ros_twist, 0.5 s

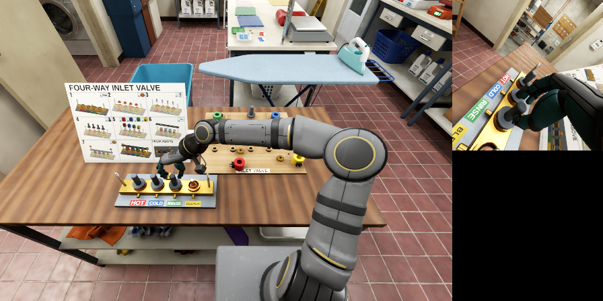R 357 333 964, -9 12 -99, 7 99 12, 30, tips 12 18 105, 20 61 105, 6 61 105. Base. Camera 18 160 1480, 65 0 -76, 1 -100 0

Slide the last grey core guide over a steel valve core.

twist: {linear: {x: 0.193, y: -0.136, z: 0.033}, angular: {x: 0.09, y: 0.13, z: -0.87}}
gripper: {position: 0.038}
thumb: {thumb_x: 0.000, thumb_y: 0.000, thumb_z: 0.000}
index: {index_x: 0.000, index_y: 0.000, index_z: 0.000}
middle: {middle_x: 0.000, middle_y: 0.000, middle_z: 0.000}
cmd_vel: {linear: {x: 0.000, y: 0.000}, angular: {z: 0.000}}
